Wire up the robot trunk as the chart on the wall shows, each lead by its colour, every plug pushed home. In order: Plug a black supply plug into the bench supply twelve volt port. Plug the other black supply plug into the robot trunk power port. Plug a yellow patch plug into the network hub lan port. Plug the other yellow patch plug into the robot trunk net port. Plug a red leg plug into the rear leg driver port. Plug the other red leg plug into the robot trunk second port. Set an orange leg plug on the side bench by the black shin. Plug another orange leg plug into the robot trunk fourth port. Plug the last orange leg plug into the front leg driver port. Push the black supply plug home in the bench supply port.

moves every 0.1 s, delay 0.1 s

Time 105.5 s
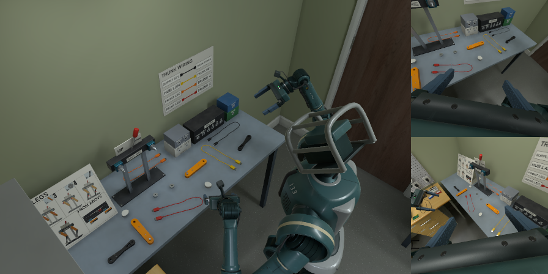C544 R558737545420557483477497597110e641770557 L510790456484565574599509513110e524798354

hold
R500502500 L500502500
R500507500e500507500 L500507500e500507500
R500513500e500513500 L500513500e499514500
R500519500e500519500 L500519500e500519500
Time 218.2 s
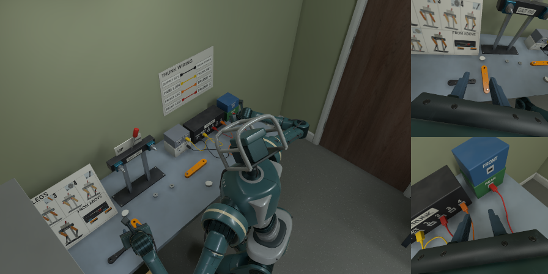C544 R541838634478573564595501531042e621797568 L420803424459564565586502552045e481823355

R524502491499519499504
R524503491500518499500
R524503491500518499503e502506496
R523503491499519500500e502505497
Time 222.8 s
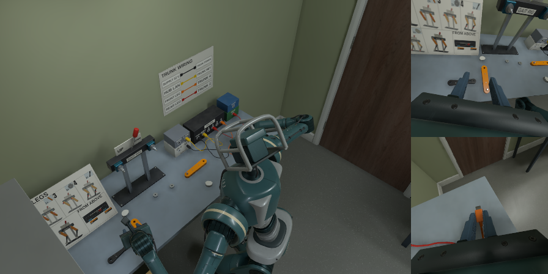C544 R588848609554576536558498418016e626785563 L420803424459564565586502552045e481823355

R491466515497482501500e509498489
R490469515497482501500e507499491
R489473515498481501500
R489477514499481500500
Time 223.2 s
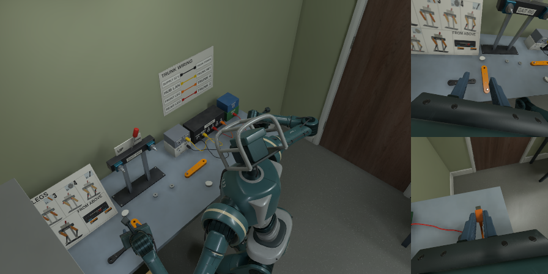C544 R583833616541579546578495437016e629784559 L420803424459564565586502552045e481823355

R489480514499481500500
R489482513499481500500
R490483512500481501500
R489484511501481501500e505505493
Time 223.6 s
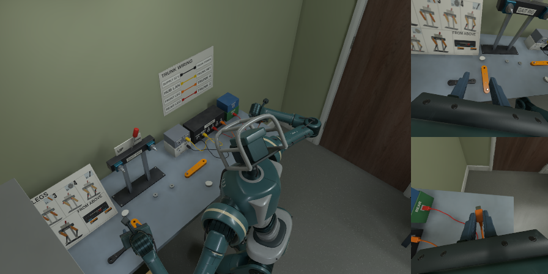C544 R579824621527580554592495462016e631783556 L420803424459564565586502552045e481823355

R489486512501482501500
R489488513501482501500
R488491514501481501500
R486496514501481501500
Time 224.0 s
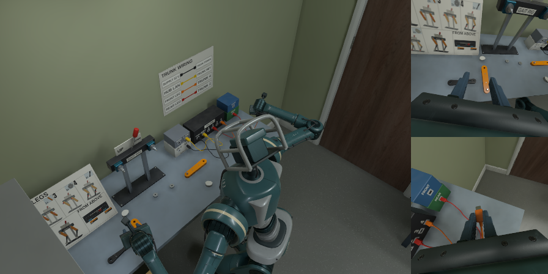C544 R574818627509579561599497489016e632785554 L420803424459564565586502552045e481823355

R485501517502481501500
R484505519502481501500
R483508520501481501500e496506506
R483509520501481501500
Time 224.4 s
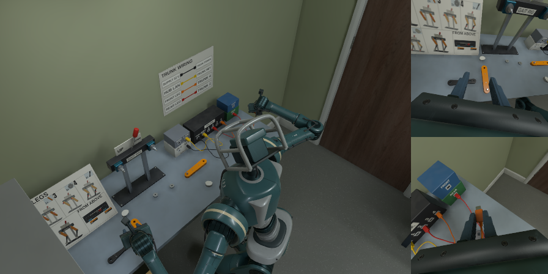C544 R567819634491578562598498518016e632786555 L420803424459564565586502552045e481823355

R483510520501481501500
R484510520501482501500
R483511521501482502500
R482513521501481502500
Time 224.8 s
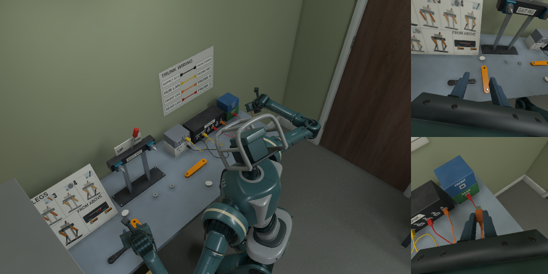C544 R560824643473577558590499544016e629787560 L420803424460564565586502552045e481823355

R481518522501481501500e486506519
R480521523501483501500
R481518521501486501500
R484513517501490501500
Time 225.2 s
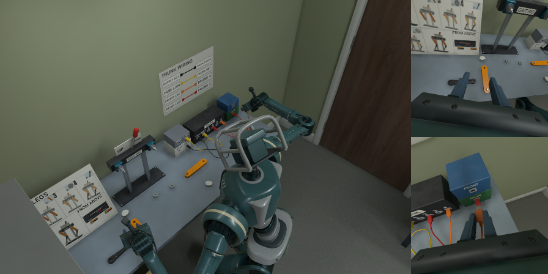C544 R551831653456575550575500566016e622789568 L420803424459564565586502552045e480824355

R487510513500495501500
R490507510500498500500
R494503505
hold
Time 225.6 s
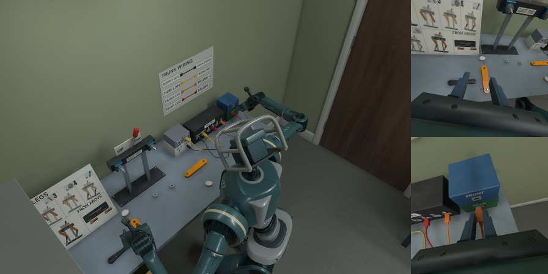C544 R546835659452575546570500571016e617788573 L420803424459564565586502552045e481824355

R501500500
hold
R500500501
R498499503500500501500
R495498505
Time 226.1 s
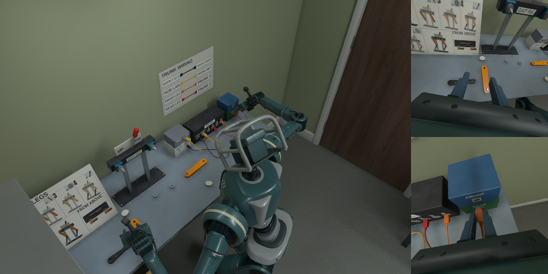C544 R546835659452575547570500571016e617788573 L420803424459564565586502552045e481824355

R494499506500500501500
R494499506
R495500506
R494500505
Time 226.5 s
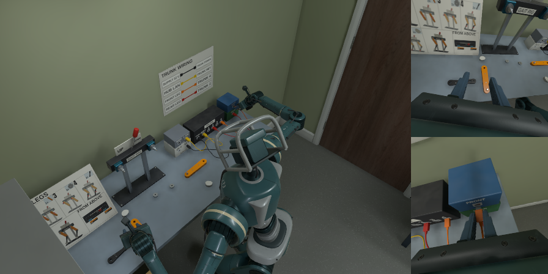C544 R544835662451574546570501571016e614788576 L420803424459564565586502552045e481824355

R494500506
R493500508
R493500509
R492500510502501501500
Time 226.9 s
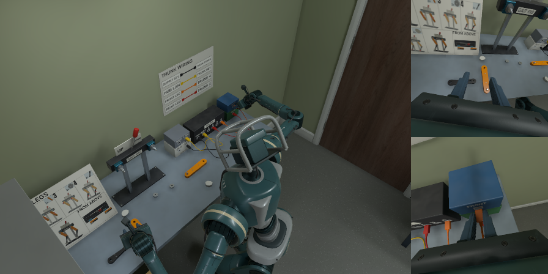C544 R542835662452575545570502572016e612788577 L420803424459564565586502552045e481824355

R493500508
hold
R498500503
R502500499
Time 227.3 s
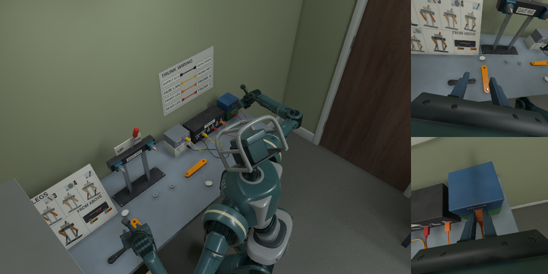C544 R542835663452575546570501571016e612788577 L420803424459564565586502552045e481824355

R503500499
R502500499
hold
hold
R502500499500500500510
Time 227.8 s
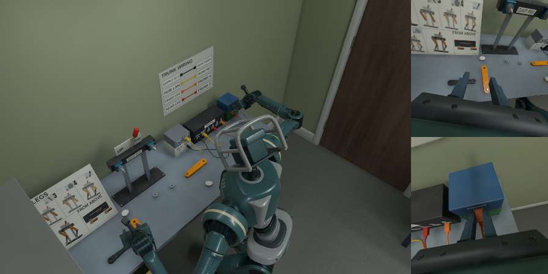C544 R542835663451573547570501571016e613788577 L420803424459564565586502552045e481824355

R502500499500500500509
hold
hold
R501496499
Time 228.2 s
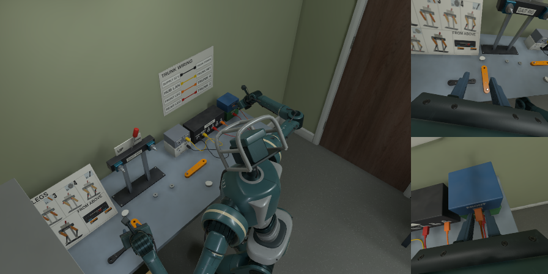C544 R542835663451573547570501571025e614788576 L420803424459564565586502552045e481824355

R504490497
R508483492e507504494
R513478487499499499500
R519476480499498499507
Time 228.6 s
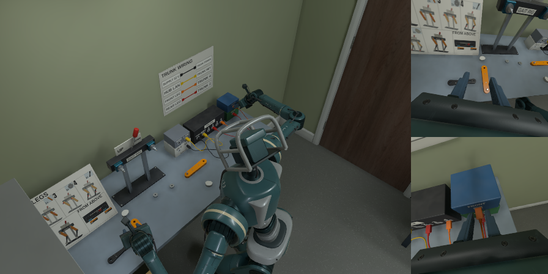C544 R545829660451574547570501571025e617789573 L420803424460564565586502552045e481823355

R527479472500497499500
R532482467500497499509e526506470
R534485466499496499500e525507467
R534487465499496499505e523508465
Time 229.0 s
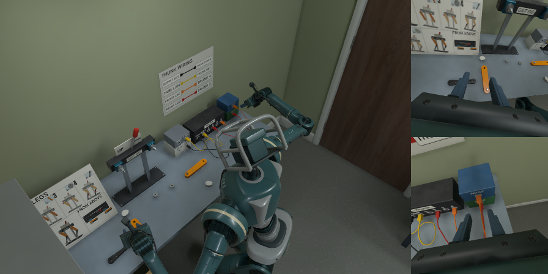C544 R557821648451575545567500574036e628791561 L420803424459564565586502552045e481824355

R534488465499496499500e521506464
R534489465498496499504e519505463
R534489465498496499500e516504464
R531489468499497500500e512504468
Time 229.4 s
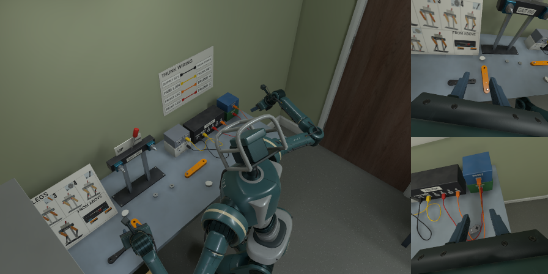C544 R572815633450576541563500578045e636793545 L420803424459564565586502552045e481823355

R527491472499497500500e509504472
R520494479e506504478
R513496486499498499500e504502485
R508498492
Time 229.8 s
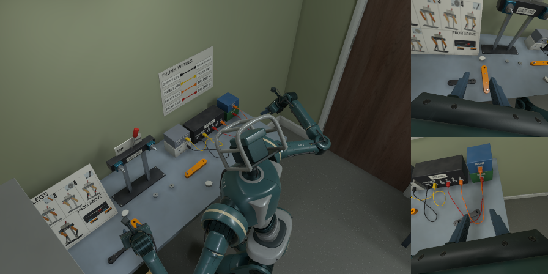C544 R582812622449576539560500580045e639795535 L420803424459564565586502552045e481823355

hold
hold
hold
hold
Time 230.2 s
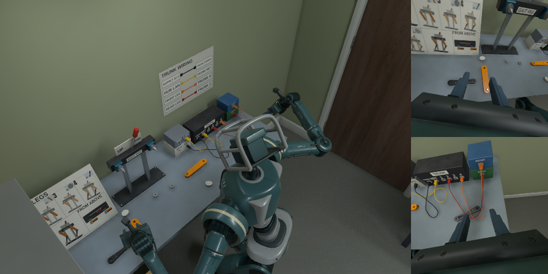C544 R584812621449577538560500580045e639795534 L420803424459564565586502552045e481823355

R492500499
R483501498500500501496
R472503497500501501500
R463505496500501500497
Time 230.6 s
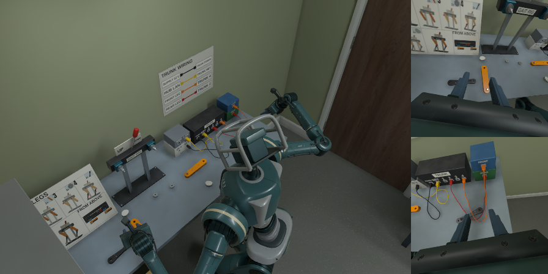C544 R577812620448577538560501580041e639794536 L420803424459564565586502552045e481823355

R454505494500501500500e495496518
R449505493e493495523
R448504492500501500500e490492528
R448504491499501500500
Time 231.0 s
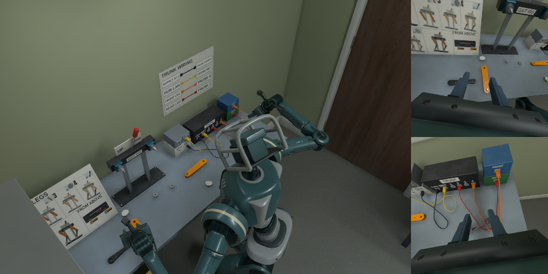C544 R556814617450577539561500579038e636791546 L420803424459564565586502552045e481823355

R448503491499501500500
R448504491499501500497
R448504490499501500500
R448504488499501500500e471496539
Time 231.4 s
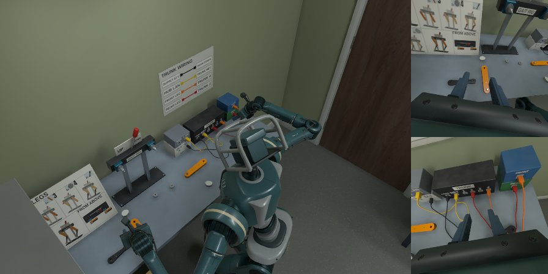C544 R533816613450578538563502578035e628786561 L420803424459564565586502552045e481823355

R449504487499502501500
R450505485
R451505482500502500500
R452506479501502500500
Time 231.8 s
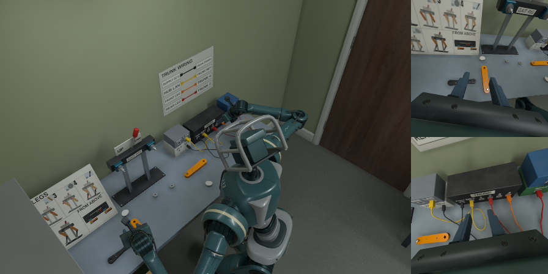C544 R511818607451578539565503576035e612784578 L420803424459564565586502552045e481824355

R454507475501502501500
R457508472502502502500
R460511468503503502500
R464514465503503503500e450502519
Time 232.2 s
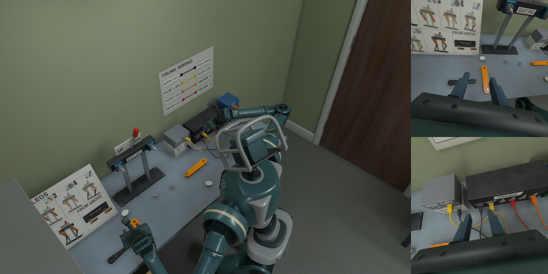C544 R492822595451576543567501574035e591785589 L420803424459564565586502552045e481824355

R470518465503503503500e453502514
R476521468503502503500e455506508
R482523477503502502500e463507505
R486524488e474510502
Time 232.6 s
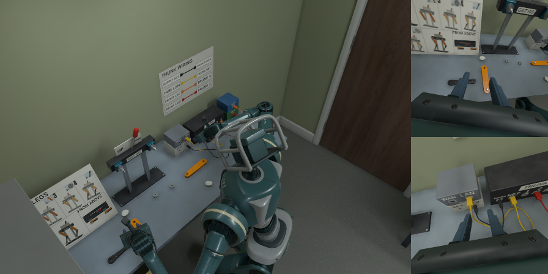C544 R480831581450572548570500571035e572787594 L420803424460564565586502552045e481823355

R489523499e485510500
R490522506500500500500e492508500
R492517508e495503500
R495513506
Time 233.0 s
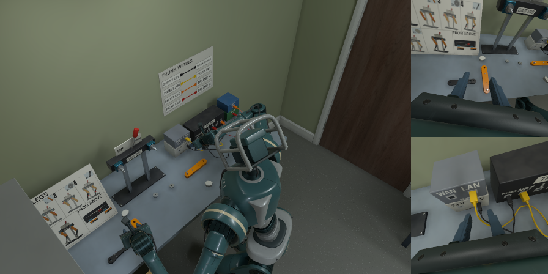C544 R476840583451572549571500571035e567790594 L420803424459564565586502552045e481823355

R497506503
hold
hold
hold
R497505503500500500497
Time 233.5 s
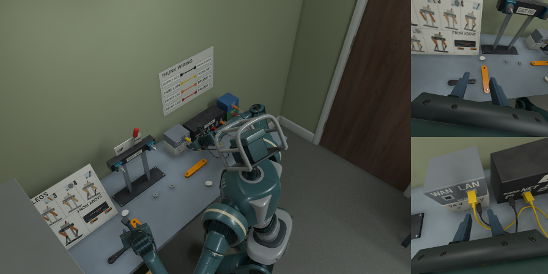C544 R475842583451572549570500571035e567791594 L420803424459564565586502552045e481823355

R493510506500500500494
R490514508
R489515509
R490513508
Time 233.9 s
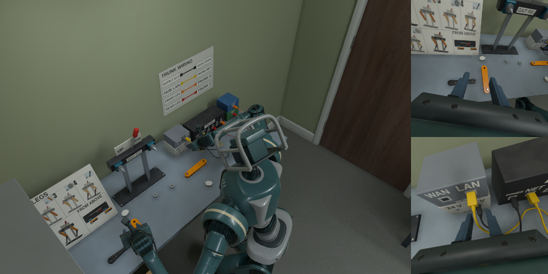C544 R472846586451572549570500571029e564793594 L420803424459564565586502552045e481823355

R493510506500500500496
R495507505
R496506503
R498504502
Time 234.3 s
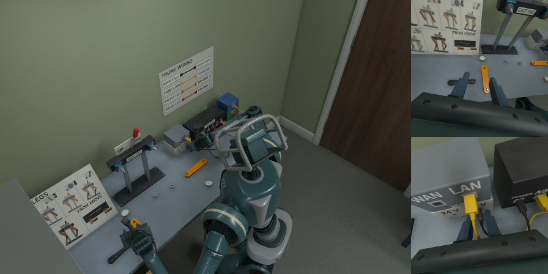C544 R469850589451572549571500571025e562794594 L420803424459564565586502552045e481823355

hold
hold
R500500500500500500475
hold
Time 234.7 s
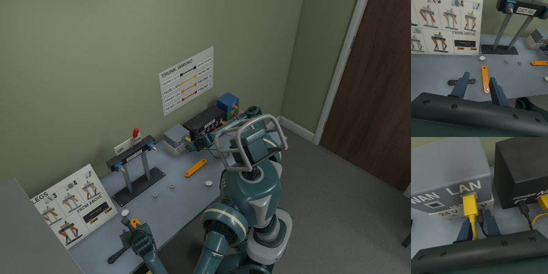C544 R469851589451572549570500571025e562794594 L420803424459564565586502552045e481823355

hold
hold
hold
R498500501
R497500503499500499500
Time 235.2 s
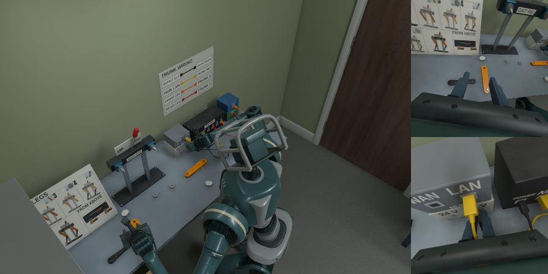C544 R469851589451572549570500571012e562794594 L420803424459564565586502552045e481823355

R495500505
R493500506499499499500
hold
R494500506
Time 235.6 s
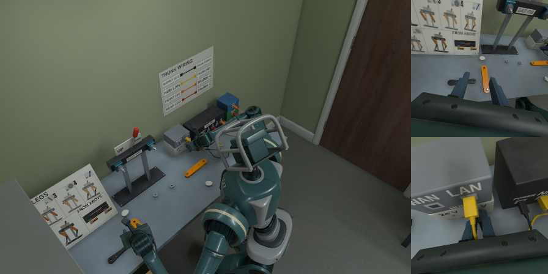C544 R468851589453575547570500571012e561794594 L420803424459564565586502552045e481823355

R498500502
R501500499
R501500498
R501500498
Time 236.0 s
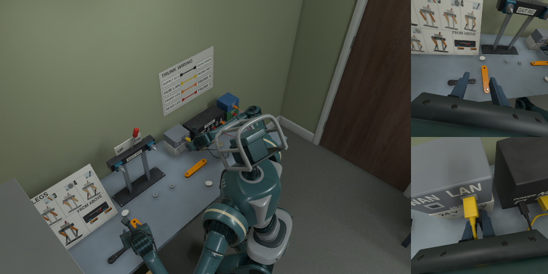C544 R468851589452574547570500571012e562794594 L420803424459564565586502552045e481823355

hold
hold
R501500498500500500516
hold
hold
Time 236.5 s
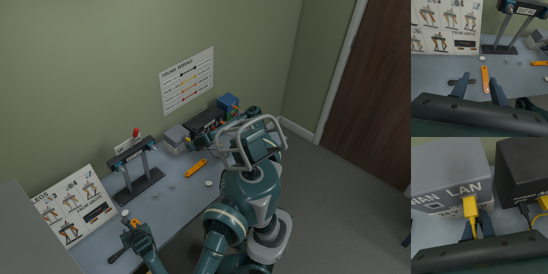C544 R469851589452573548570500571022e562794594 L420803424459564565586502552045e481823355

hold
R502497498
R506493495
R509488491500500500503
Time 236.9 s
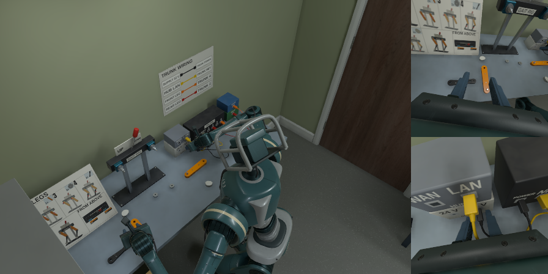C544 R470850588452574548570500571028e563794594 L420803424459564565586502552045e481823355

R512485489
R512482488
R511479489
R513474491500500500505
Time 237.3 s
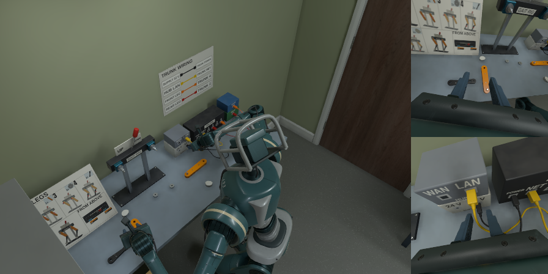C544 R474843583452573547570500571031e566791594 L420803424459564565586502552045e481823355

R517467493
R525467501499500499500
R534476512498499497500
R541484521497498497500
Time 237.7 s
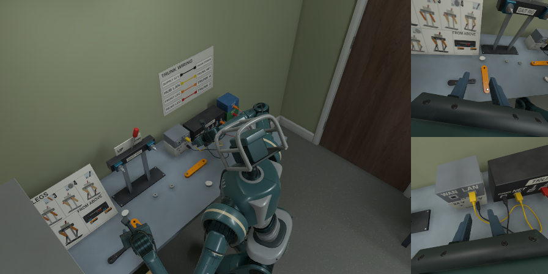C544 R484830582452574547570500572036e579787593 L420803424460564565586502552045e481823355

R544487523497498497500
R544487523498498498503
R543488523498497498500e555497473
R543488524498497497500e550501470
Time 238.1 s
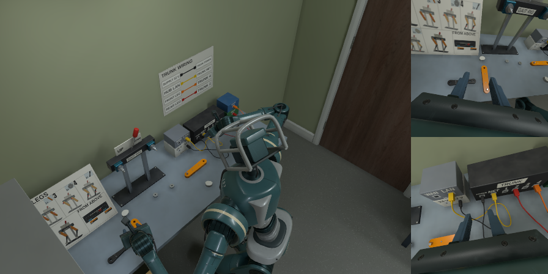C544 R503824592453578542567500574039e605784583 L420803424460564565586502552045e481824355

R543488524497498497500e543503469
R539490522498499497500
R534491519498499498500
R526493514499498498500
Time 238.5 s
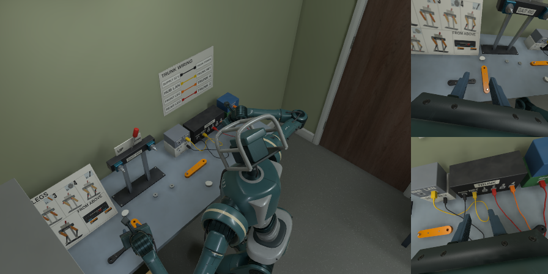C544 R520819601455581538565500576039e620785570 L420803424459564565586502552045e481823355

R518495510
R510497506500500499500
hold
hold
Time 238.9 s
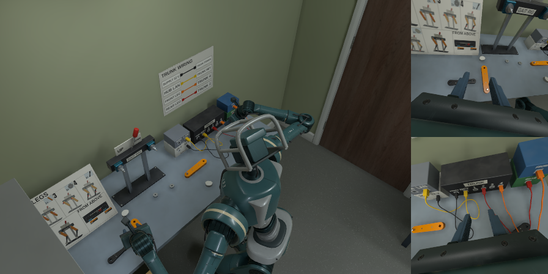C544 R527817605456582537564500577039e624785567 L420803424459564565586502552045e481823355

hold
hold
hold
hold
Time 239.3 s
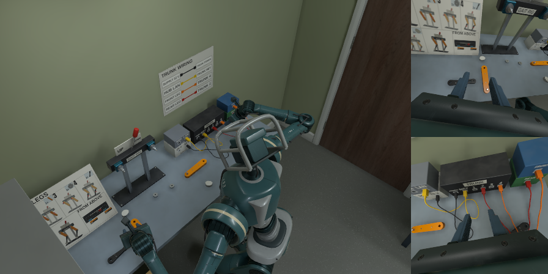C544 R527817605456582537564500577039e623785567 L420803424459564565586502552045e481823355

hold
hold
hold
hold
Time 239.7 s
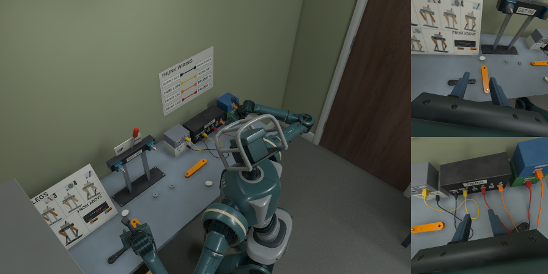C544 R527817605456582537564500577039e623785567 L420803424459564565586502552045e481823355

done
